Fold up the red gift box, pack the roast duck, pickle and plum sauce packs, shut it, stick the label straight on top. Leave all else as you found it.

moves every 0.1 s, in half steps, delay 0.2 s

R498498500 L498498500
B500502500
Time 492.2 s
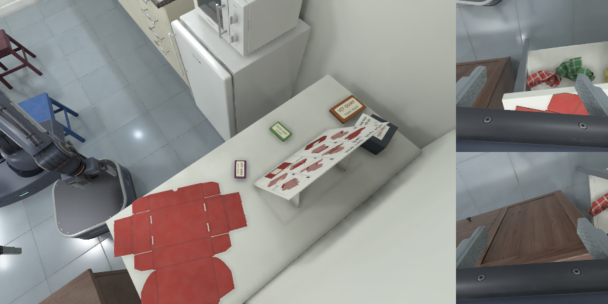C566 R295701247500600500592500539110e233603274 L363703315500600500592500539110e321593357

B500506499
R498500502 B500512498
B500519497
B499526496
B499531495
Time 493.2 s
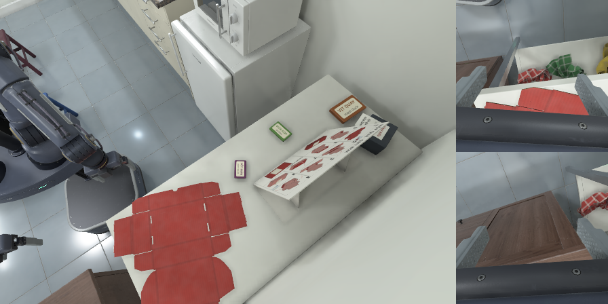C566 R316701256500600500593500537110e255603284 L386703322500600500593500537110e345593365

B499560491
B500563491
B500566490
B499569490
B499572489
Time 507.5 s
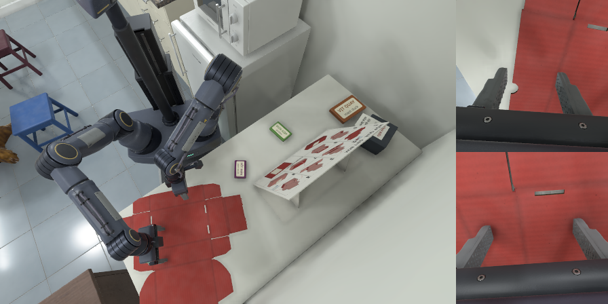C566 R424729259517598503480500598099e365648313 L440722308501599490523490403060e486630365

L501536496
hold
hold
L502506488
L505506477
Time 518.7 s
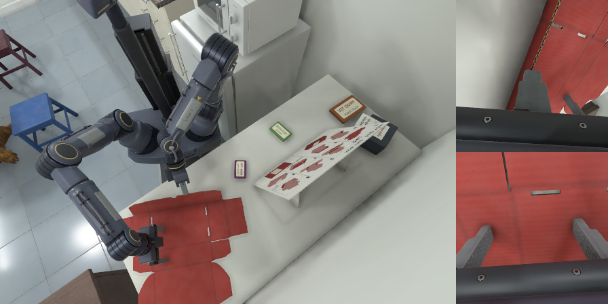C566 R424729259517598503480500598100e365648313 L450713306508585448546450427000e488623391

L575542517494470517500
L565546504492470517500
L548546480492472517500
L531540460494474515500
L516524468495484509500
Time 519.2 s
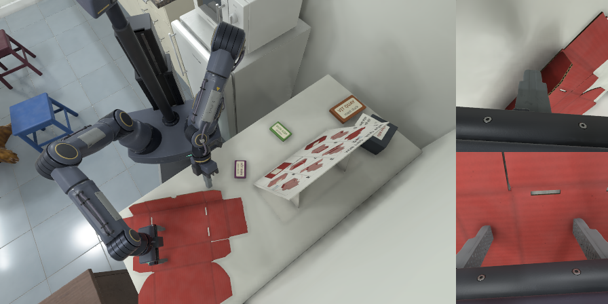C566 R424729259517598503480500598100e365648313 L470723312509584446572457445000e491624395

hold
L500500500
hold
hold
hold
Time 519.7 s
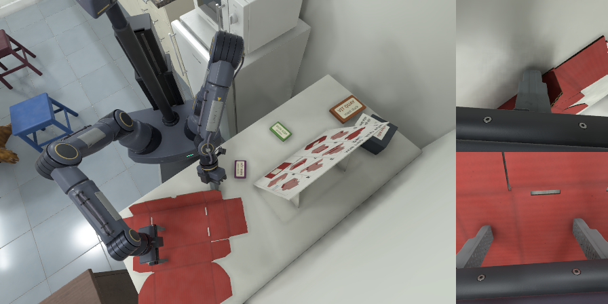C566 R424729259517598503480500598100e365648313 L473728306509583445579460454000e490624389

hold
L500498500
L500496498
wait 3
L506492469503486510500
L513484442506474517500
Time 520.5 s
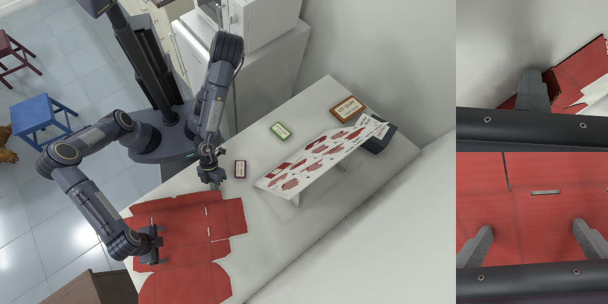C566 R424729259517598503480500598100e365648313 L473727306509583445579460454000e490624390

L505484445506476515500
L493484461504482512500
L486484472504484512500
L484484472505484511500
L477488477505484509500
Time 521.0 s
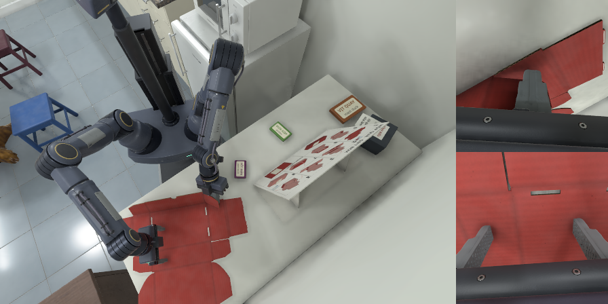C566 R424729259517598503480500598100e365648313 L473724295509586450590472468000e490625381

L469492480505484509500
L463494482505484509500
L461494483505482509500
L451498492504476512500
L438504502502470514500
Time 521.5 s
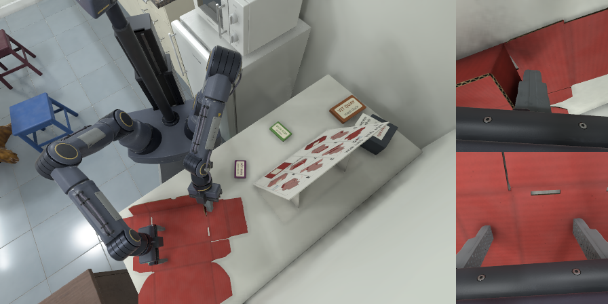C566 R424729259517598503480500598100e365648313 L466721289507589456597483481000e487626374

L436512518500468516500
L446518531498470514500
L471514524499480508500
L491504505501492504500
L508488471511490507500
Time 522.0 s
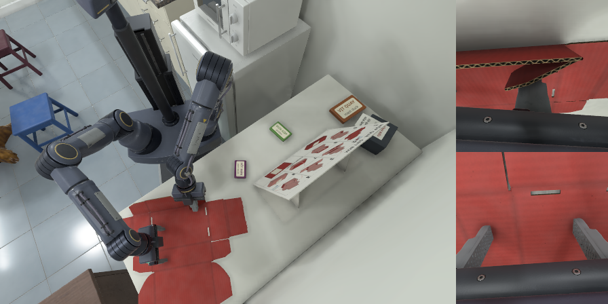C566 R424729259517598503480500598100e365648313 L452724292508591458600495507000e480626371

L518478439522484511500
L524484418525488509500
L530498418525496505540
L553504443523500503540
L577502472521500503540
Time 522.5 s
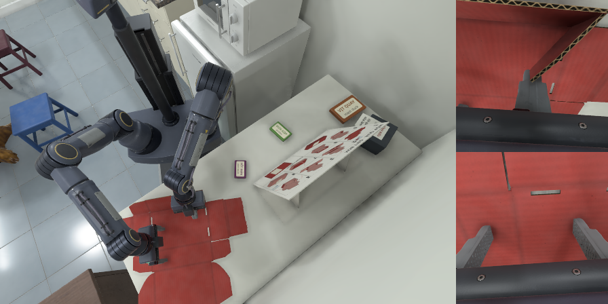C566 R424729259517598503480500598100e365648313 L455721279505596473599499516000e481632357

L589500503517500504540
L595504520515500504540e551512508
L593504532513500506531
L589506537513500508500
L583510538511500511500
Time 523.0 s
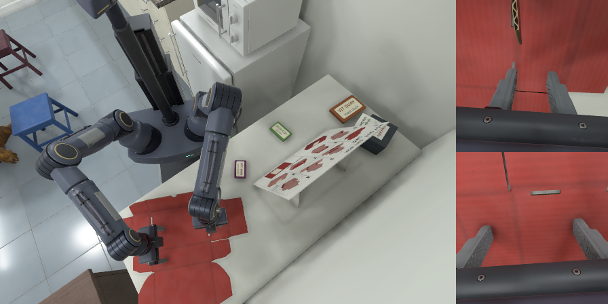C566 R424729259517598503480500598100e365648313 L477723276501600490599501516051e492637355

L573518535511500509500
L543528521507500505500
L515538508
L498526502
hold
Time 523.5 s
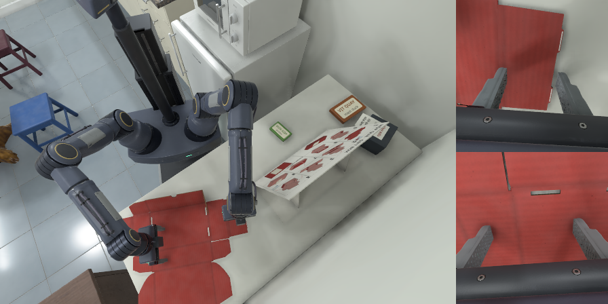C566 R424729259517598503480500598100e365648313 L495728284493600499598507516060e500640357

hold
R499530506496498501500 L484506504
R499530508492498499500 L474508505
L474508505
R499530506494500499500 L482506504501498504500
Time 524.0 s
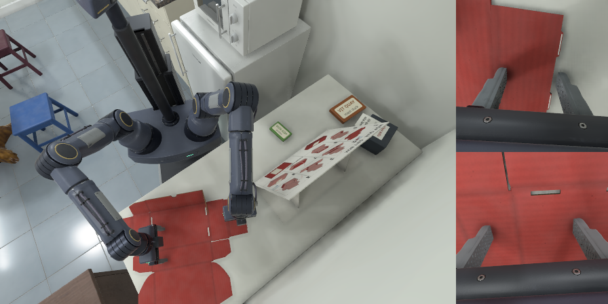C566 R424729259517599503479501598100e365648314 L494729284495600499599505516061e499639357

L484496504
R501530506 L484486504
L482474500
L480466499
L471462496
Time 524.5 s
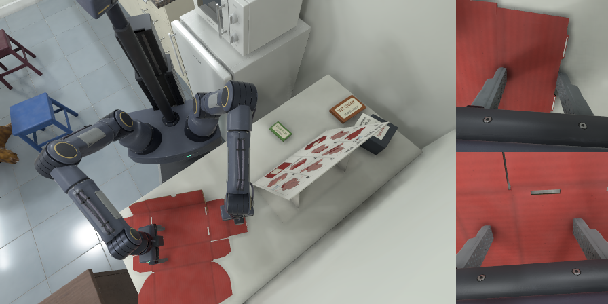C566 R424729259516599503479501598099e365648314 L493728285495600499598505517062e498638358

L463462495499500504492
L455464494493500507500
L451472494487500512500
L457486495
L477498497
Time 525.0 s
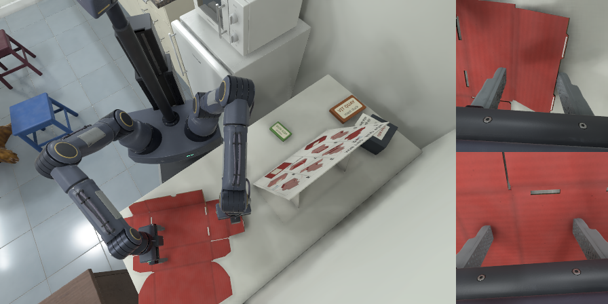C566 R424729259516599502479501598099e365648314 L488718284494600496598506518062e496635361

L492500499499500504500
hold
hold
hold
hold
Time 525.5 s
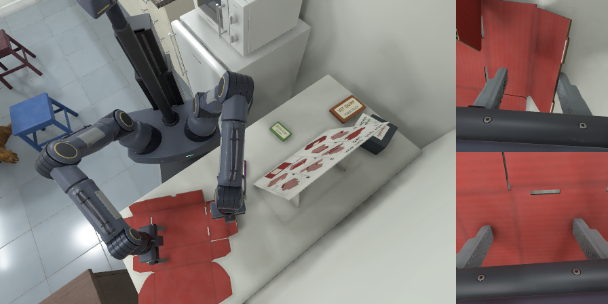C566 R424729259517599503479501598099e365648314 L484717283490599493598511517054e496635362

L494510501490500513488
L494520501481498527474
L500524502478496533500
L504522501478494533488
L508520501478494533500
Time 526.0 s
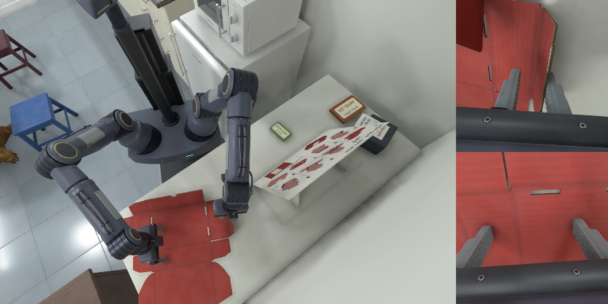C566 R424729259517599503479501598099e365648314 L484721283475595482595528516028e501635366

L506510501481494529500
L494488501490498519500
L476462499503502506500
L459442493513504488500
L445434493517506476500
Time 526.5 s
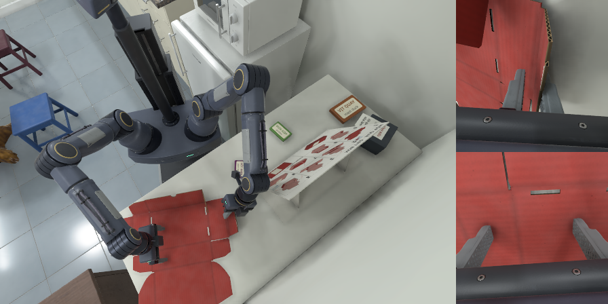C566 R424729259516599503479501598099e365648314 L484720283458586471587548515017e507636371

L444444491515506476500
L449458492514504480500
L455466492510502485500
L461462493508502485540
L488448487507502489540
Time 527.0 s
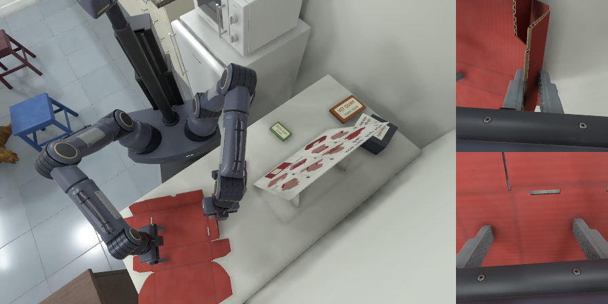C566 R424729259517599503479501598099e365648314 L471706281474595485595528516017e497633366

L515442476507500491540
L532478452507500489540
L534522431508500487540
L536544421512502484531
L535550425510502485500
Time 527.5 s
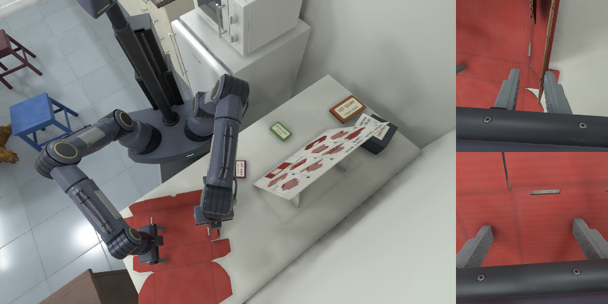C566 R424729259517599502479501598099e365648314 L475699271484598492597517517044e492638353

R501530504496500499500 L525568446507500489500
R501530504500500500500 L516586470503500492500
R501530504502500500500 L507590493
R501530504504500499500 L501582504
L499566504
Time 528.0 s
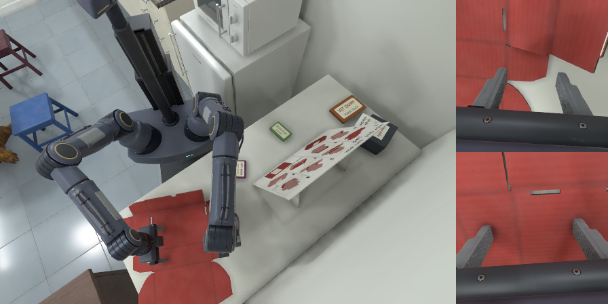C566 R424729259517599504479500598100e365648313 L481719259493600499598507517060e489651337

L496552502500500500500
L498526500
L498508500
hold
hold
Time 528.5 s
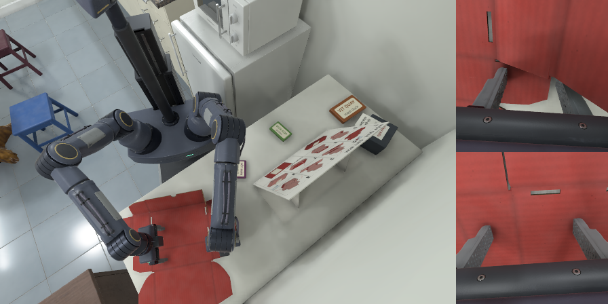C566 R424729259517598504479500598100e365648313 L480729260494600499598506517060e490653336

L486506500
L476506499
L474506499
hold
L488498500
L486488500
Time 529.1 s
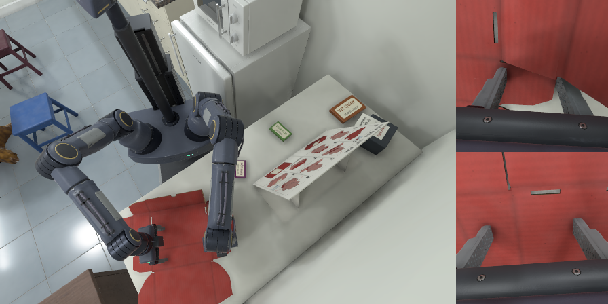C566 R424729259517599504479500598100e365648313 L479729259496600499598505517061e488653336

L484476500
L480468499
L471466498
L461468497
L449468494
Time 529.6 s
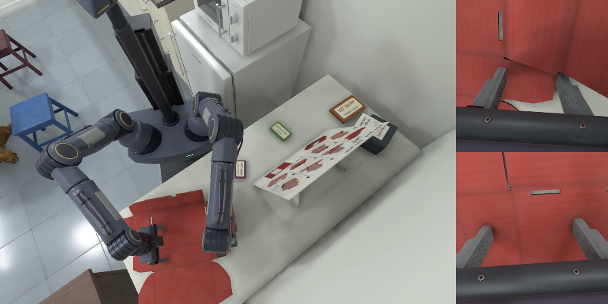C566 R424729259516599504479500598100e365648313 L478725259495600499598505517062e487652336

L439474494499502506486
L433482493
L430494491501502508473
L450498490e489510489
L463502495499500504466e495508493
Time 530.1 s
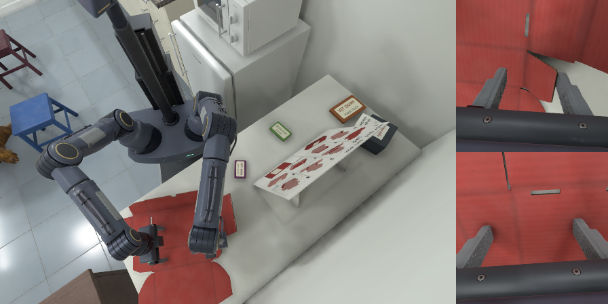C566 R424729259517599504479500598100e365648313 L467717258495600499598505517060e480651334

R499530504 L469510496
L469518496
L469528496
L471536496
L479540497
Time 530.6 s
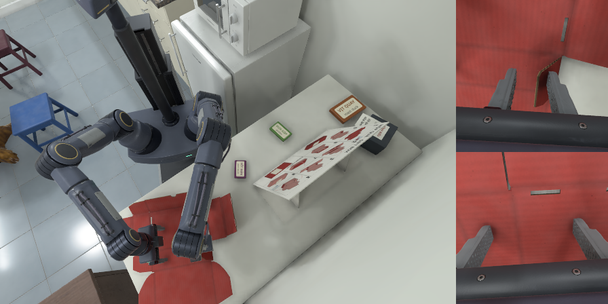C566 R424729259517598504479500598100e365648313 L458720256494600499598507517026e478653332

L486540500
L492526501
L498504502500500500504
L508472513501500494500
L514440530503500490524
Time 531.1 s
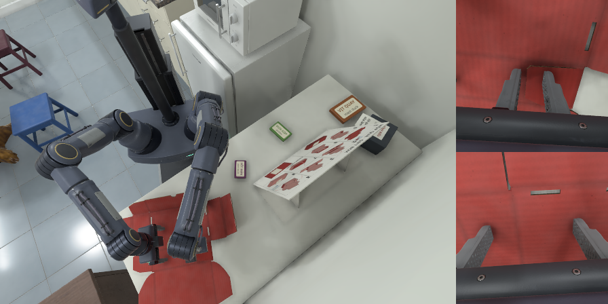C566 R424729259517598504479500598100e365648313 L454727255494600498598506517027e476655331

L501446556503500490500
L485486574501500494540
L483524573500500498540
L490546562500500500528
L494548535
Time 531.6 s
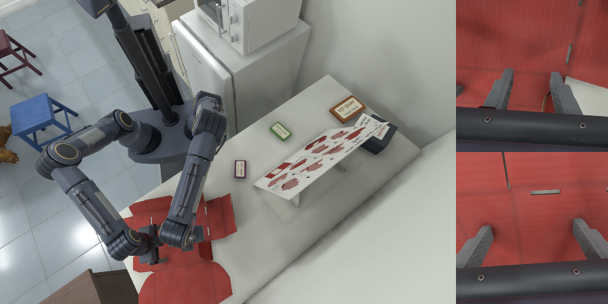C566 R424729259517598504479500598100e365648313 L453720268501600499599499517059e477643341

L498540512
L500538502
L500534500
L500532500
hold
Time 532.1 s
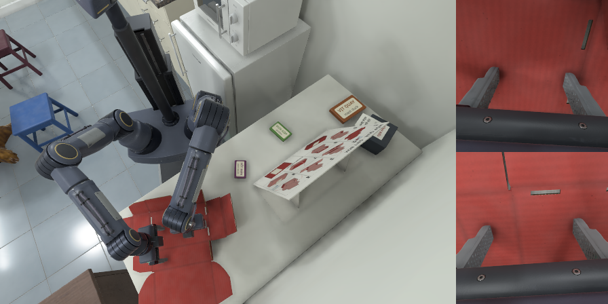C566 R424729259517598504479500598100e365648313 L452729274500600499599500517080e478642342

hold
R496490513502504502460
R485454522500508502460
R469436540490516503460
R451444559487524506500
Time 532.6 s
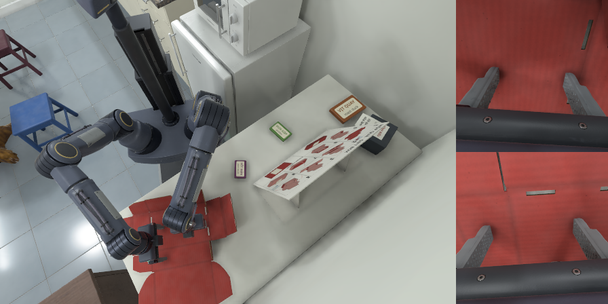C566 R423725262516599504482499598100e364646316 L452729274500600499599500517080e478643342

R442452570485528508460
R442456570485528508460
R440456570483528508460
R442458570483528508460
R448470567482528502460
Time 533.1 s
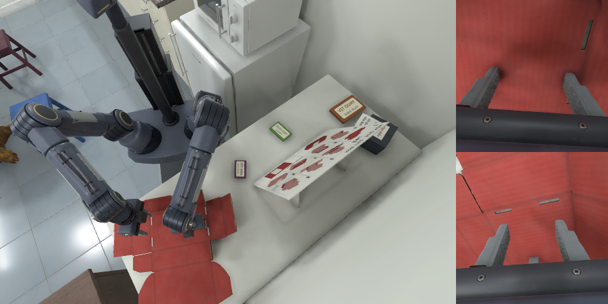C566 R408712279509599486506514599042e352629341 L452729274500600499599500517080e478643342

R456486564481528496500
R460496564481526492500
R465504559481524490500
R472516550480526488500
R479532537480526486500
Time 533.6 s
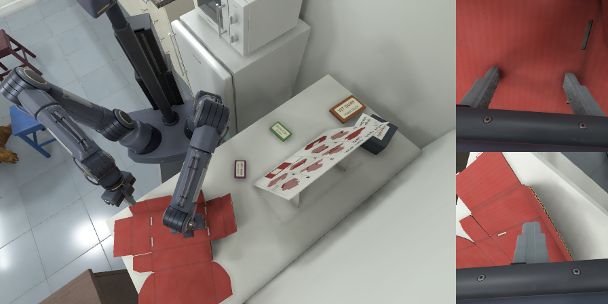C566 R396708296506594466531531590000e339624367 L452729274500600499599500517080e478643342

R488554518480526486500
R498572496482524486500
R506576469484522484500
R509562444488522483500
R509528432498524484500
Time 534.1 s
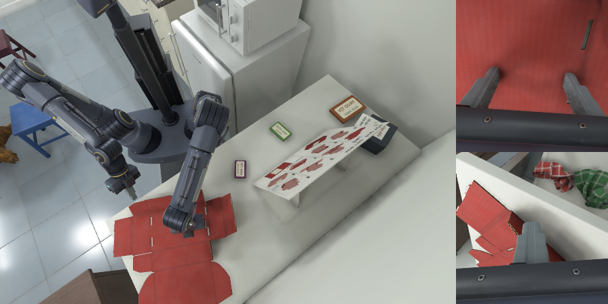C566 R393723298509585448555540574000e340625366 L452729274500600499599500517080e478643342

R509496430506528483500
R513484444510526485500
R518484465509520491500
R521484473507516493500
R523486477507516491500
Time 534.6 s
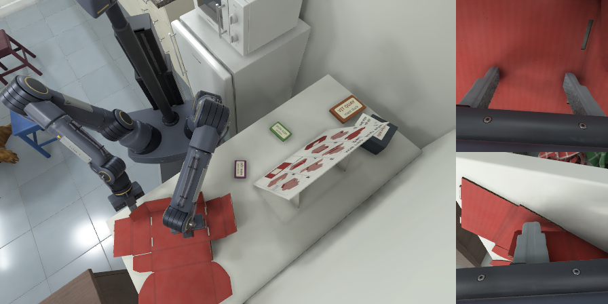C566 R396724284508586450574528561000e345625354 L452729274500600499599500517080e478643342

R530488484509516491500
R537490489509516493500
R541492493507516493500
R542494495507516491500
R551500506509524489500
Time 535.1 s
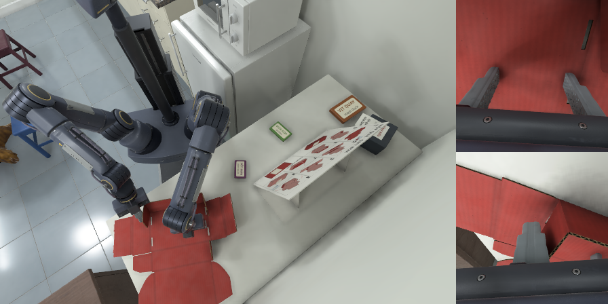C566 R405721280507589455584519550000e350626348 L452729274500600499599500517080e478643342

R559506519506530487500
R555516535504532485500
R540522543502530486500
R522516529503520490500
R509504505503510496500
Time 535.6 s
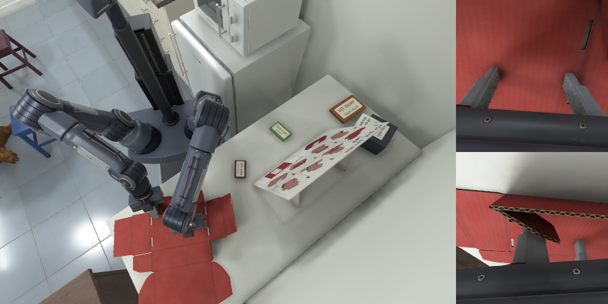C566 R418723287507591458596506528000e358627344 L452729274500600499599500517080e478643342

R502488467512510498500
R500480434522514497500
R501488415526512499500
R500498409526504501540
R485504413524500501540
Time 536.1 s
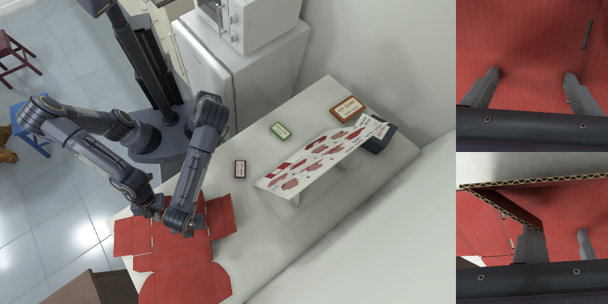C566 R419721276505595470599500516000e361630336 L452729274500600499599500517080e478643342

R463506418522500501540
R448508424522498499540
R440510429522498497540
R442512437520500495538
R446520444518500496500
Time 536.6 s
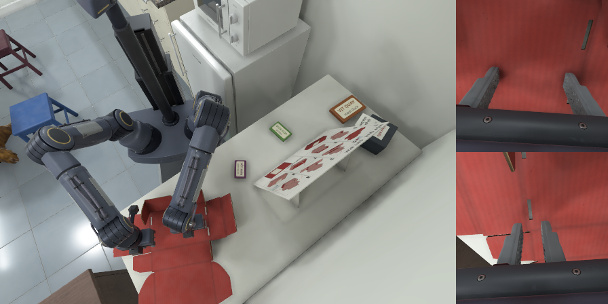C566 R410723255505600492598496517037e361643319 L452729274500600499599500517080e478643342

R470530468512500498500
R490538487
R502524498e495512491
R500508502
hold
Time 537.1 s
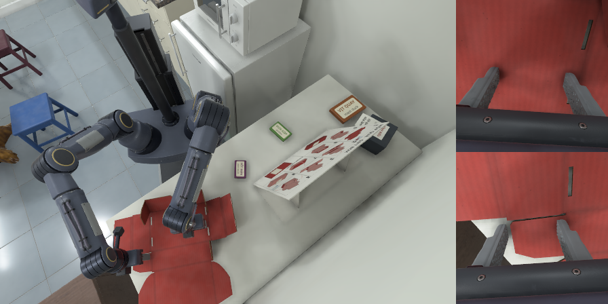C566 R403729247507600502598493516060e360651311 L452729274500600499599500517080e478643342

hold
R510506503
R518506502
R519506504
R514504502
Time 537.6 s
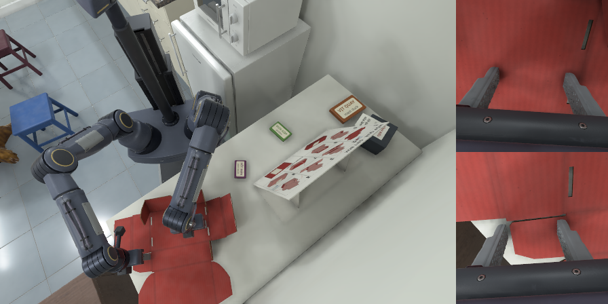C566 R403729247505600501599495516061e361652311 L452729274500600499599500517080e478643342

R510498503
R510488503
R514476502
R519468504
R527468505
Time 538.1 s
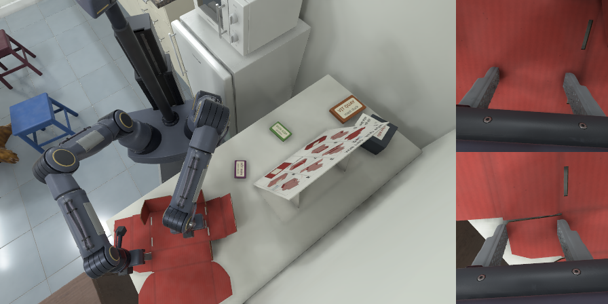C566 R404727247505600502599495516061e362651311 L452729274500600499599500517080e478643342

R537468507
R547470508
R558472511499496494486
R563480516501482494500 L500532500502500500500
R552486515501468496475
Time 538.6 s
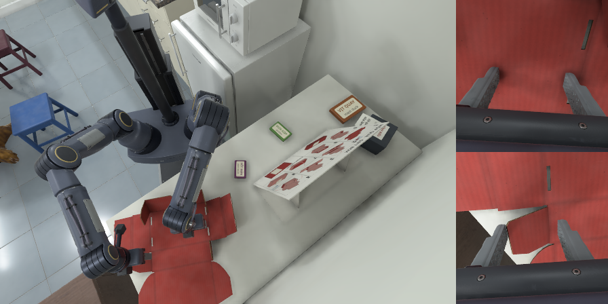C566 R411718248505600501598495517061e366650312 L452729274500600499599500517080e479643342

R540494513500462498500
R536502510500460498486
R531512508500460498500
R531520506500462498500
R529528508500462500500
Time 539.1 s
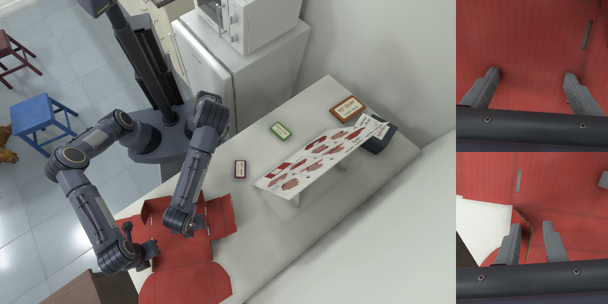C566 R422718251506600504587493549026e371652311 L452729274500600500599500517080e478643342

R527534507500462500500
R521542507500460500500
R513540506500460500500
R503528506500460500500
R496506502500462500514
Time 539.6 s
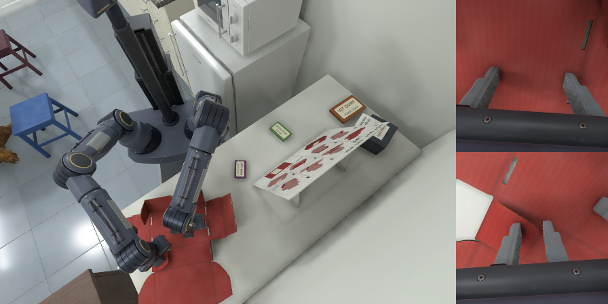C566 R428727253504600506564493577027e374657307 L452729274500600500599500517080e478643342

R492486499498466500500
R485462494496470502500
R478444489494474503500
R478440489494474503500
R478442489496474502500
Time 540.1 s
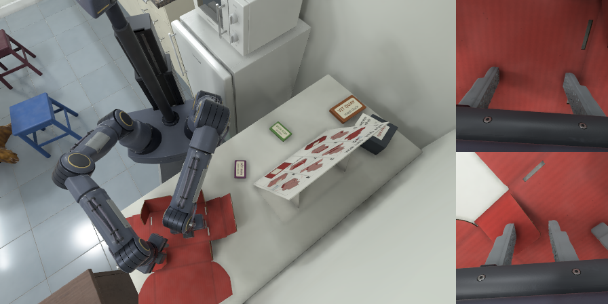C566 R424720252501600503538497593041e372655309 L452729274500600500599500517080e478643342

R478446489496472502540
R477464491500470500540 L500532502
R475484493506466499540
R473492493510464501540
R475494495510464501530
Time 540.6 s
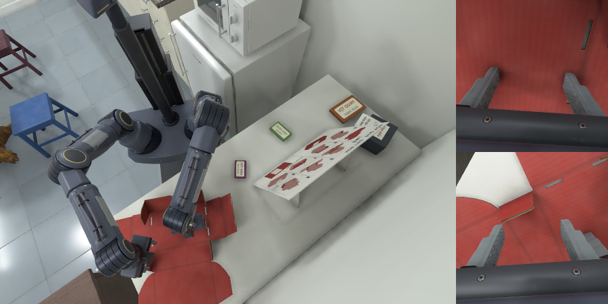C566 R418709249500600503510497599081e371653309 L452729274500600500599500517080e478643342

R473494495508462501500
R475494495508464501500
R486498498506478499500
R496500499
hold
